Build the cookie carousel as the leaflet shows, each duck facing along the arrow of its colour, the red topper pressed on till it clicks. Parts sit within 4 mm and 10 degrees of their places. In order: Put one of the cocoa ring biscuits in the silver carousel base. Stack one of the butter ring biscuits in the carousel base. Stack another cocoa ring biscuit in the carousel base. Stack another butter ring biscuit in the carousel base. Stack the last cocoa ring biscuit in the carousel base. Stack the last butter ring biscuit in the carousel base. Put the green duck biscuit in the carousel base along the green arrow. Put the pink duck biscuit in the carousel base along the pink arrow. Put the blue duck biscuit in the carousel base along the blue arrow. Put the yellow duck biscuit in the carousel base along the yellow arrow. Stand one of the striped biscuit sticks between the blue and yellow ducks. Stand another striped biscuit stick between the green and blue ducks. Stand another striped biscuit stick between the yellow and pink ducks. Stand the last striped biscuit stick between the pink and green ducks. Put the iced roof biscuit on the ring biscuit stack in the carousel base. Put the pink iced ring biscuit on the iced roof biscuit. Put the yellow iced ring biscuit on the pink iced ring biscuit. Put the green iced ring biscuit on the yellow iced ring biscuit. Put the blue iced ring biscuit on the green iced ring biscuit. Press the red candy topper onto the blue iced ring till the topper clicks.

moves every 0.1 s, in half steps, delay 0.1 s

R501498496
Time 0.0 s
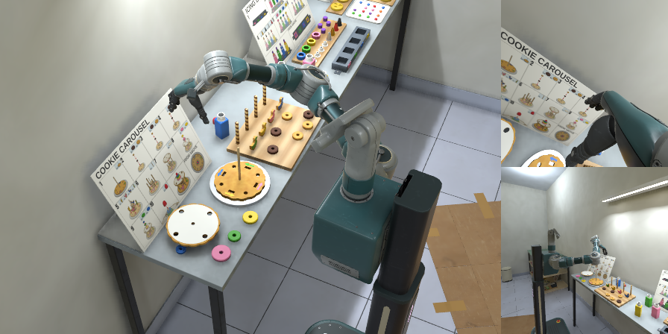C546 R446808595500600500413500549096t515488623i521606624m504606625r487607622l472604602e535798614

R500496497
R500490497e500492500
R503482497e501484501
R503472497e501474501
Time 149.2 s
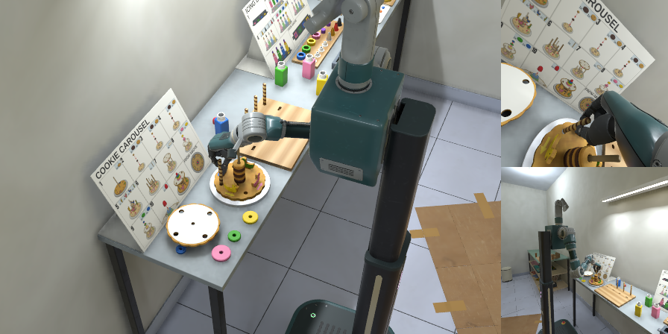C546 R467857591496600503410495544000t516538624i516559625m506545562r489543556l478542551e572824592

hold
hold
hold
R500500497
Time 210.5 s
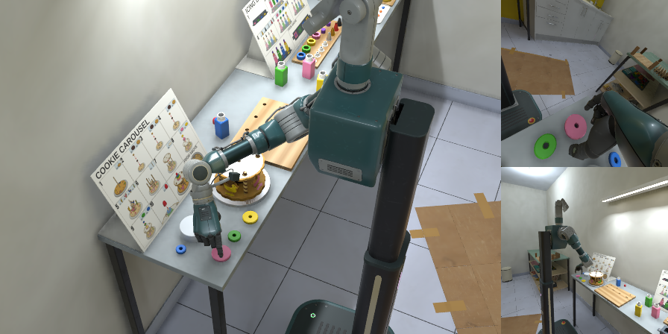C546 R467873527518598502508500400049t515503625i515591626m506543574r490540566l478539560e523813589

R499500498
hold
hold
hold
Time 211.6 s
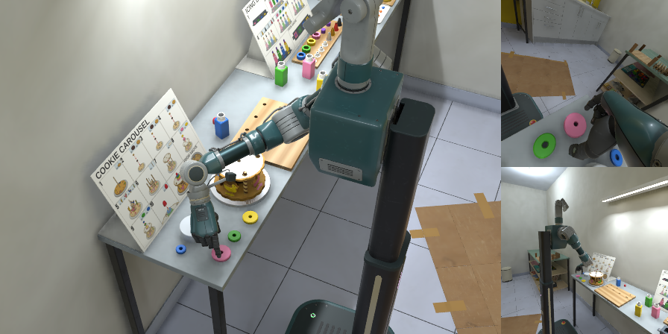C546 R466873528521598501507500400049t515503625i515591626m506543574r490540566l478539560e522813588

hold
R502510493
R505520488
R508530485
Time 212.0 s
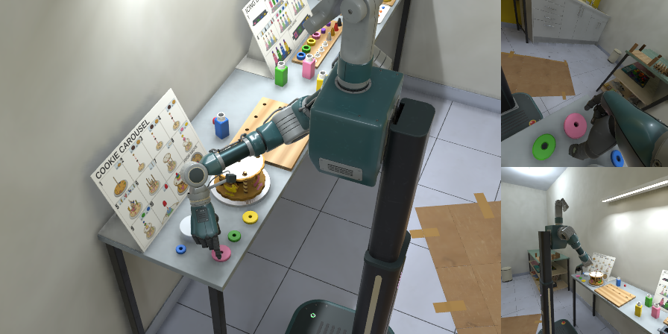C546 R467875527521598501507500400049t515503625i515591626m506543574r490540566l478539560e522813588

R507536484
R505532488
R505522493
R503512497
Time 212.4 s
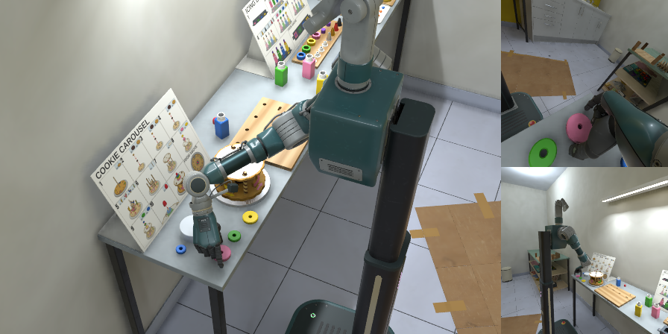C546 R468882524521598501507500400049t515503625i515591626m506543574r490540566l478539560e522814584

R502504499
Rt500503500i500497500
Rt500507500i500492500m500500498r500500498l501500498
Rt500509500i500491500m501500497r500500497
R503502500t500510500i500491500m501500497r500500497l501501497
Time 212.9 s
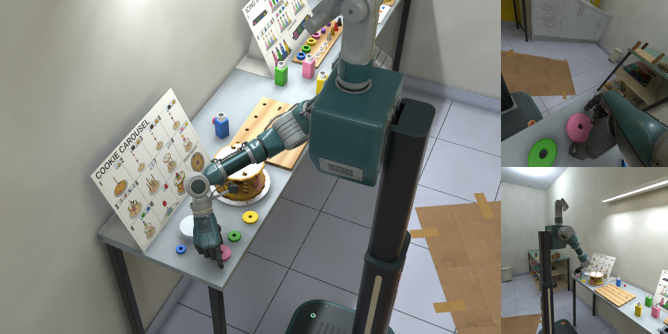C546 R468882524520598501507500400047t516504624i516588625m506544573r490540565l479539558e522815584

R501486504t500510500i500491500m500500497r500500497
R502464511t500509500i500492500m500500497r500500497l501500498
R502440530500504500500t500508499i500492499m500500497r500500497l500500498
R505428551500508500500t500508499i500492499m500500497r500500497l500500498
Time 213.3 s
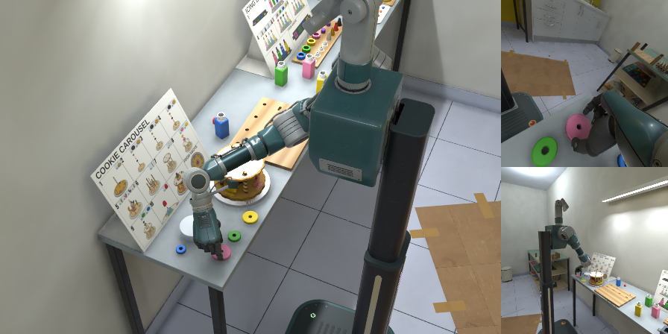C546 R468877526520598501506500400030t516515624i516578625m506544569r490540561l479540556e523814586

R503426568500510500500t500508499i500493499m500500497r500500497l500500498
R503442558502508499500t499500501i499498501m500500507r500500506l500499505
R501472528t499501501i499498501
R500494503t500502501i500497501
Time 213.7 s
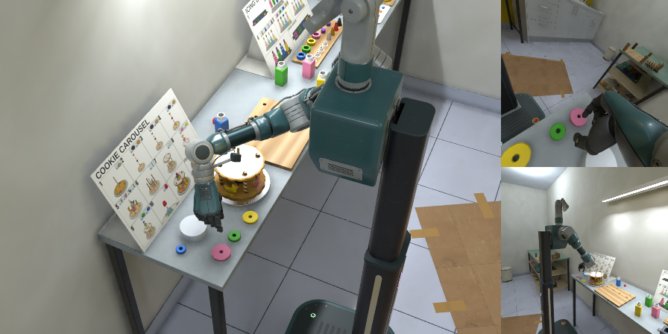C546 R469863539520598500500500400021t515521624i515571625m506543570r491540562l479539557e528812598

Rt500505500i500495500
Rt500506500i500494500
Rt500506500i500494500
Rt500505500i500494500
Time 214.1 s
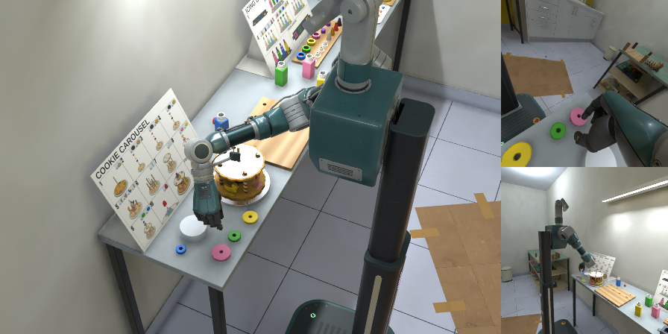C546 R468863539521598501500501400013t515526625i515566626m507544574r490540566l479539559e527812599

R502500499t500505500i501494500
Rt500501500i500498500
R499504490t500493500i500509500
R497510479500496500500t500487500i499516500
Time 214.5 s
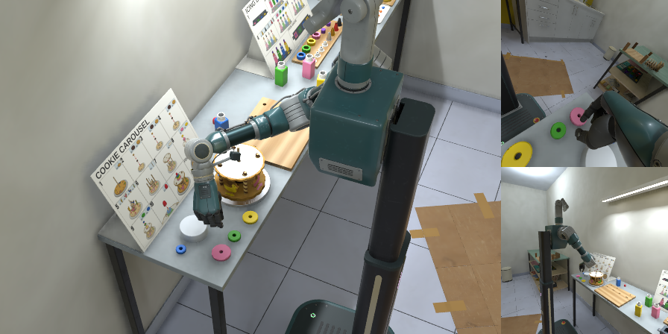C546 R468863539521598501500501400006t515531625i516560626m506544574r490540566l479539559e527812599

R496524461500492500500t500483500i500519500
R492538451500492500500t500483500i500518500
R494538456500492500500t500484500i500516500
R497530469i500510499
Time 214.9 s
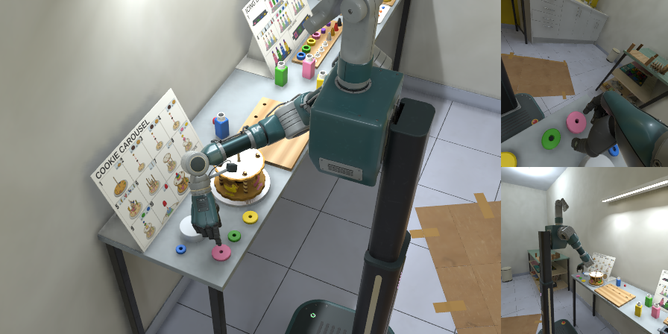C546 R467869531521598501505500400038t515511625i515583626m506544574r490540566l479539559e524812593

R498518483
R501508492
hold
R502500499500498500500
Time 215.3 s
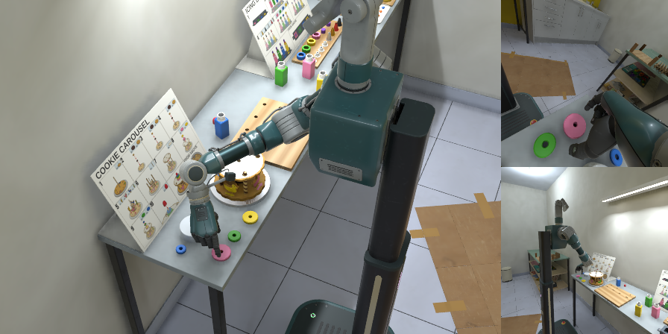C546 R466873528521598502507500400049t515503625i515590625m506544574r490540566l479539559e522813588

hold
hold
R502500496
R502504496
R503510495
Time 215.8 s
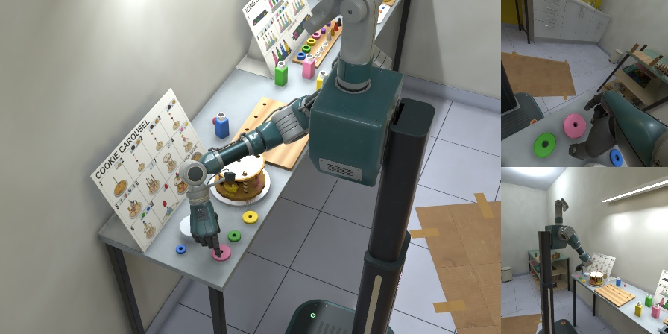C546 R466873528521598502508500400049t515503625i515591625m506544574r490540566l479539559e522813588

R505512493
R505510493
R503508495
R503510495
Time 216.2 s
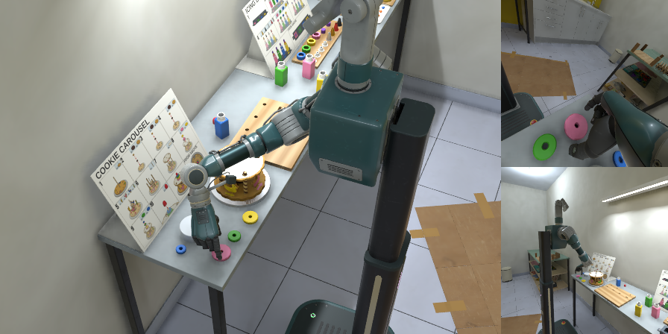C546 R467875527521598502508500400049t515503625i515591625m506544574r490540566l479539559e522813587

R503510495
R503510495
R502510493
R503510492
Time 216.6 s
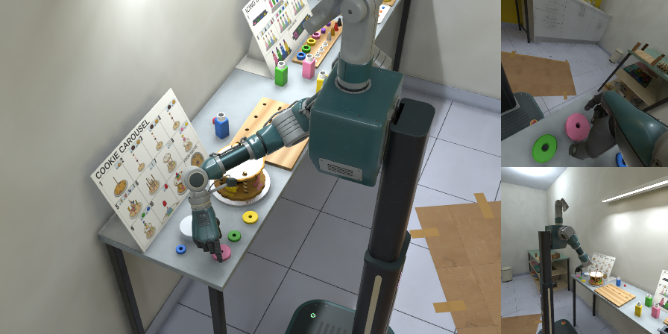C546 R467878526521598502508500400049t515503625i515591625m506544574r490540566l479539559e522814586

R503510495
R505510496
R503510497
R500512497
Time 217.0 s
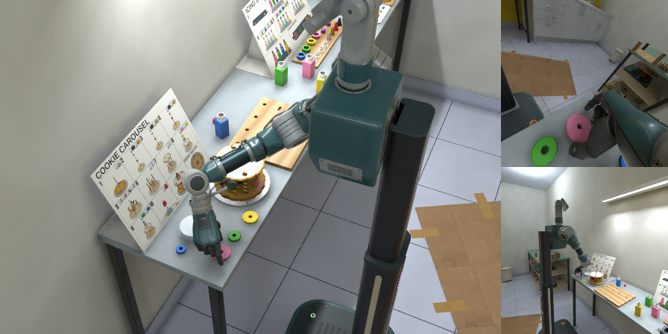C546 R468880525521598502508500400049t515503625i515591625m506544574r490540566l479539559e522814585

R500512497
R502510499
R502506499
R502500499
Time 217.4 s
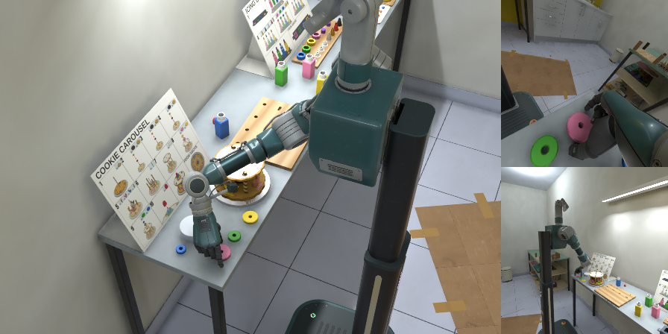C546 R468882525521598502508500400050t515503625i515591625m506544574r490540566l479539559e522814584

hold
hold
Rt500500499
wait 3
R502498499t500505500i500495500
Rt500507500i500493500
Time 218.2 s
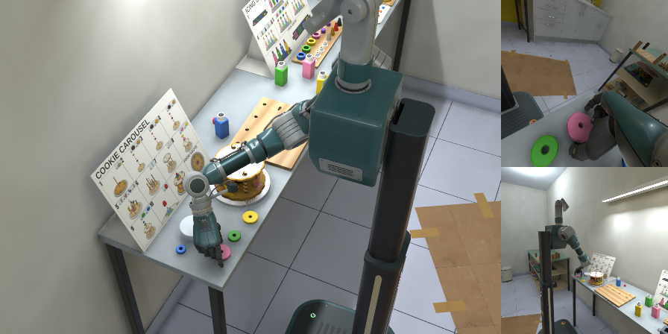C546 R468882525521598502508500400049t515503624i515591625m506544574r490540566l479539559e522815584

Rt500507500i500493500
Rt500506500i500494500
Rt500505500i500494500
Ri500495500
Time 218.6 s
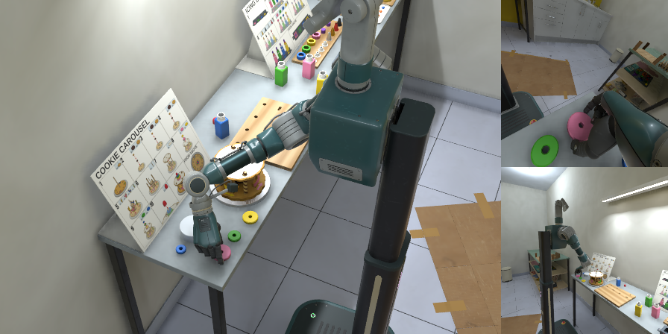C546 R468882525521598502508500400037t515511624i515582625m506544574r490540566l479539559e522815584

Rt500499500i500499500
Rt500504500i500496500m500500499
Rt500509500i500492500m500500497r500500497l501500497
hold
R502496499t501510499i501491499m500500497r500500497
R501482502i501490499m500500497r500500497l501500497
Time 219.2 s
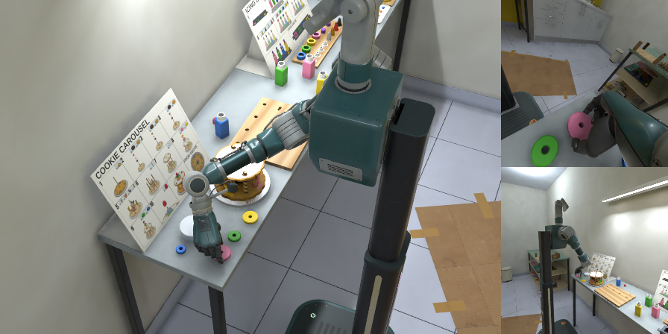C546 R468882525521598502508500400033t515514624i515579625m506544572r490540563l479539557e522815584

R501462510500502500500t500509499m500500497
R502442530500506500500m500500497r500500497
R503430550500508500500m500500497r500500497l500500498
R503426566500508500500
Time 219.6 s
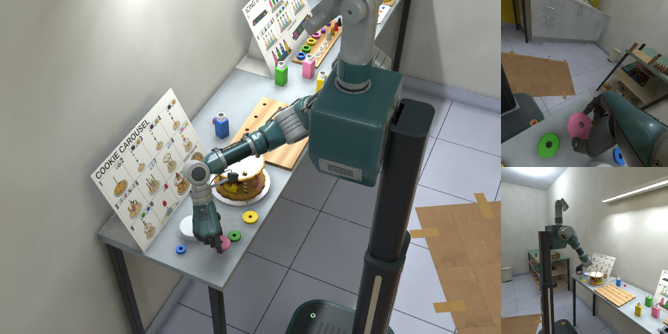C546 R468872530521598501505500400031t515515624i515577625m507544568r491540560l480539554e524814589

R503430574500510500500m500500497r499501498l500501498
R504440581500510500500
R503448587502510499500
R503454590500508497500m500501498r500501499l500501499
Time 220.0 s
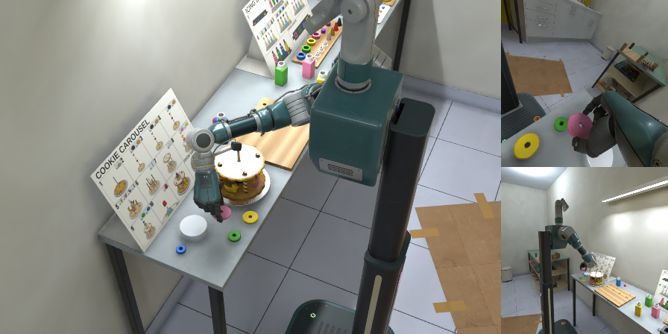C546 R469858547520598500498500400030t515515624i515576625m507544564r490540558l479540552e530811603

R503458592499508498500t501509499i501491499
R503460592500510500500
R504462594502510499500r500501499l500501499
R504462594502508499500
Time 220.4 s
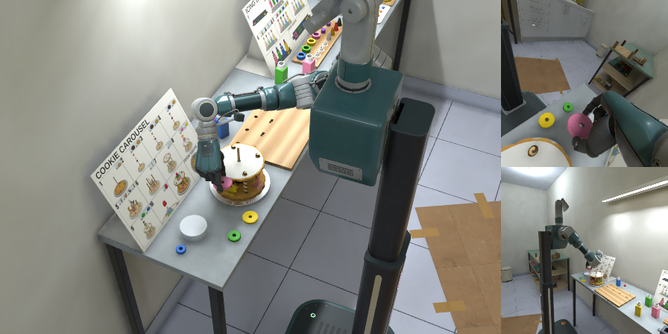C546 R469849568520598498490500400029t515516624i515575625m507545563r490541557l479541551e535805615

R504462594502508499500
R504464591500508500500r499502500
R506468581500508500500
R508478559502506499500
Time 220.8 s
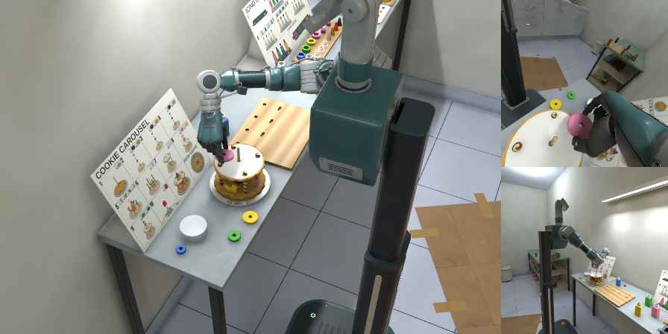C546 R470841589520598496484500401029t515516624i515575625m507545563r490543556l478542551e540799624

R510486536502504499500
R506494516
R502498506
hold
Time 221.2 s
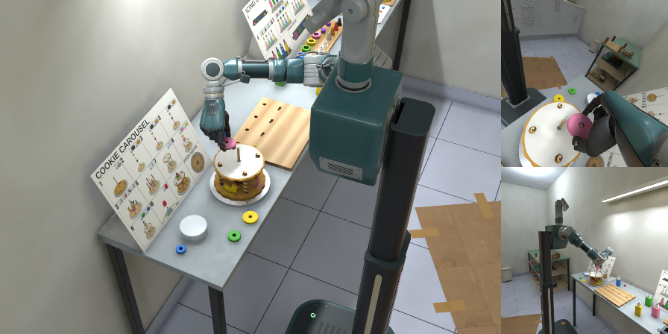C546 R471838597520598496481500402028t515517624i515575625m507545563r489543556l478542551e543796628

R502498499
hold
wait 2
R505500496
R509500495
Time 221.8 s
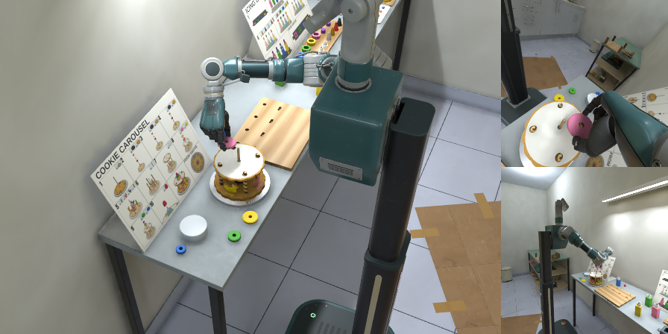C546 R471838597521598496481500402028t515517624i515575625m507545563r489543556l478542551e543796628

R512498495
R512498495
R510500497
R510500497
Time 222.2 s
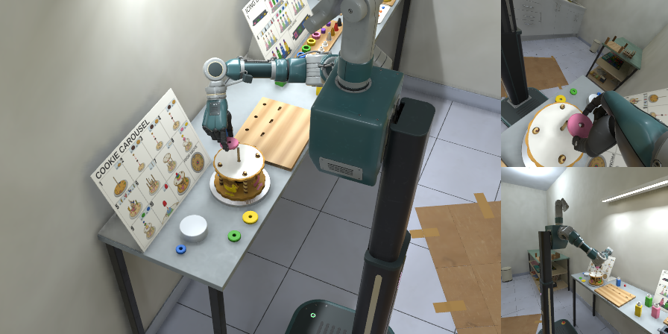C546 R474838597520598496482500402028t515517624i515575625m507545563r489543556l478542551e545796628

R512500495
R513500494
R512500495
R510498497
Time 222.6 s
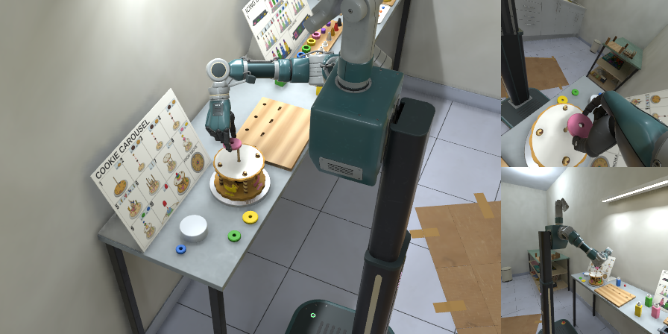C546 R476838596521598496482500402028t515517624i515575625m507545563r489543556l478542551e547796629

R512498495
R512500495
R512500495
R512498495
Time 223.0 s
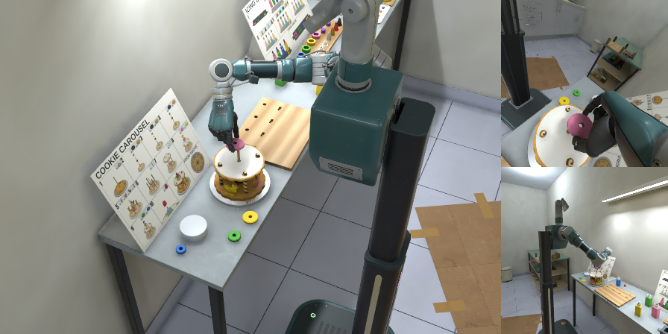C546 R478839596521598496481500402028t515517624i515575625m507545563r489543556l478542551e549796629

R510500497
R510502497
R507504496
R505504496
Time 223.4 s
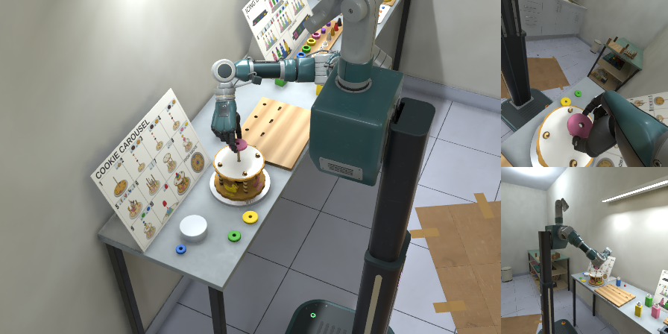C546 R480839596521598496481500402028t515517624i515575625m507545563r489543556l478542551e551796630

R502506496
R500506497
R500504497
R502504499
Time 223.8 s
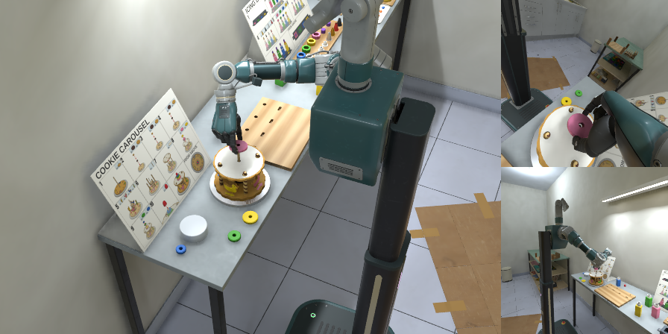C546 R480840595521598496482500402028t515517624i515575625m507545563r489543556l478542551e552797629

R502504499
R500504497
R502504496
hold
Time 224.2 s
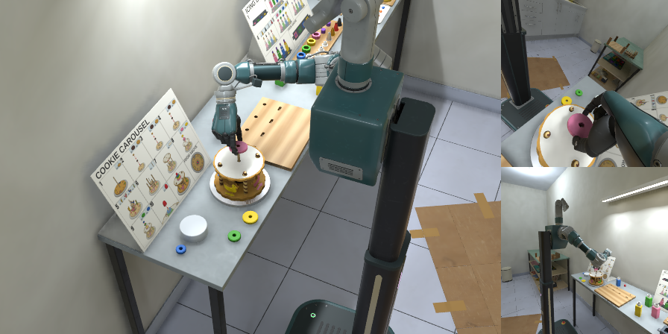C546 R480841595521598496481500402028t515517624i515575625m507545563r489543556l478542551e552797629

hold
hold
hold
R500498497
hold
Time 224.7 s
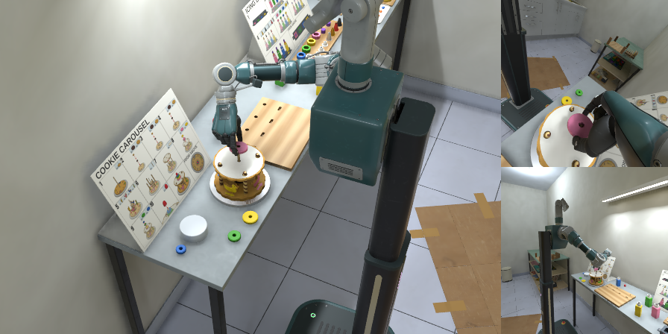C546 R480842595521598496481500402028t515517624i515575625m507545563r489543556l478542551e552797629

hold
R500514497
R500532497
R502546496
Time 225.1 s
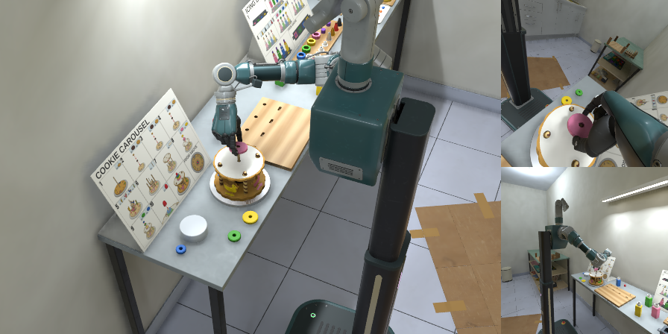C546 R480843595521598496481500402028t515517624i515575625m507545563r489543556l478542551e552797629

R502550496
R502540496
R503524497
R502510499
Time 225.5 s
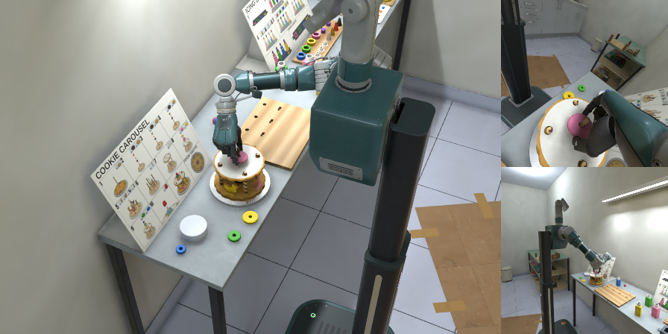C546 R480853595521598496481500402028t515517624i516574625m507545563r489543556l478542551e552800626

R500502497
hold
hold
Rt500506500i500494499
Rt500502500i500498500
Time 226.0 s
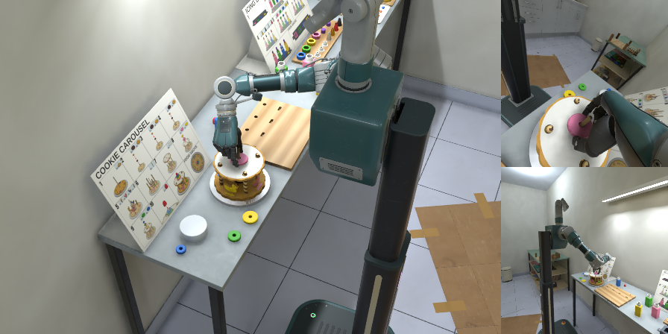C546 R480854595521598496481500402028t515517624i516574625m507545563r489543556l478542551e552801626

Rt500499500i500501500
Rt500499500i500502500
Rt500498500i500502500
Rt500498500i500502500
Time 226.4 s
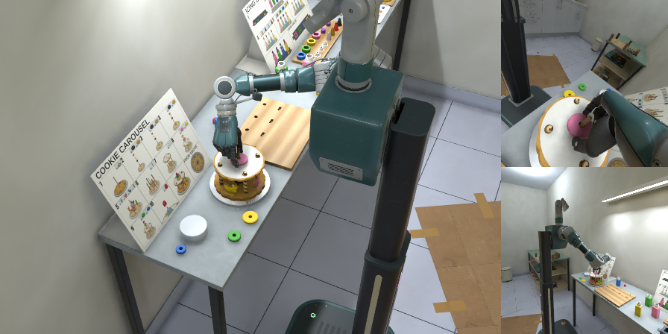C546 R480854595521598496481500402030t515515624i515576625m507545563r489543556l478542551e552801626

Rt500495500i500506500m500500502r500499501l500499501
Rt500490500i500511500m500499506r500500503
Rt500492500i500509500m500498507r500499504l500499504
Rm500499507r500498507l501497505
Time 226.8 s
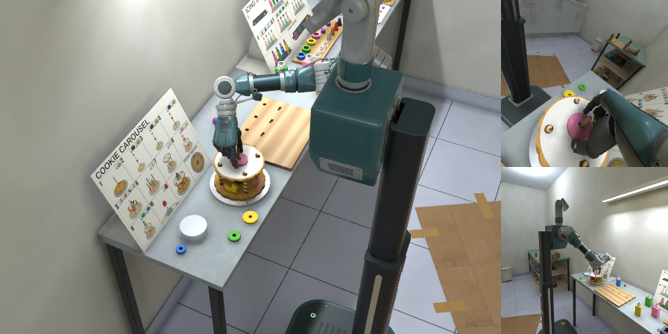C546 R480854595521598496481500402039t515510624i515583626m507544565r490543557l478541551e552801626

Rt500499500m500500505l501499506
Rm500501504r500500502
R500496497r500500502l500501503
R496482498500502500500l500500502
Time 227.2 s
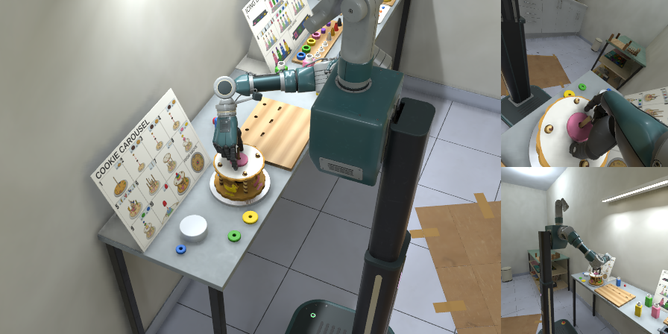C546 R480854595521598496481500402046t515505624i515588625m507543573r490541564l479539558e552801626

R490462495500506500500t500502500i500498500r500499502
R499446480500524500500t500505500i500496500l501500500
R508438464500544500500t500502500i500499500l501500500
R519440455501554502500e562486520
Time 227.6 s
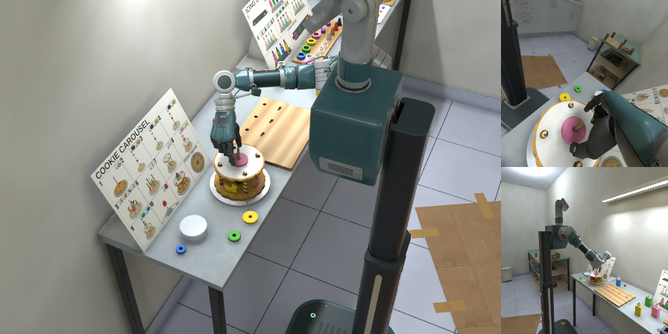C546 R479847594520598495473500404043t515507624i515586625m507544574r490541566l478539560e553799627

R522448449501558502500i500501500
R523462441500560500500
R525476434500562500500
R528490428500562500500
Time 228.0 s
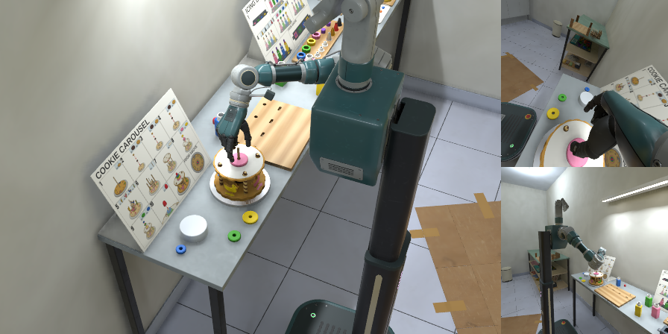C546 R483836583516598488436501424043t515508624i515586625m507544574r490540566l479539560e567797630

R530498427498560501500e556526470
R528510431498560501500
R524522442500560500500
R517540459500560500500
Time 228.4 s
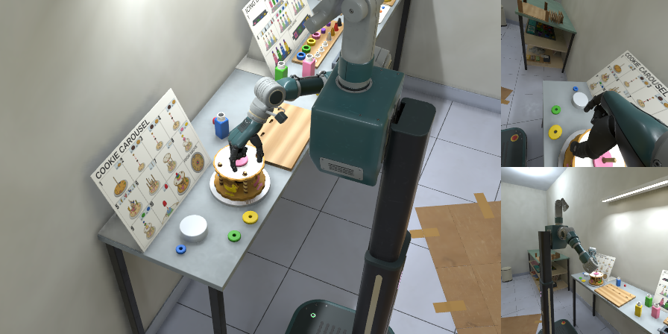C546 R489835568508598481408500460043t515508624i515586626m507544574r490540566l479539560e578803624

R512558471501560502500
R510570481501560502500
R507578486501562502500
R507582489503562500500
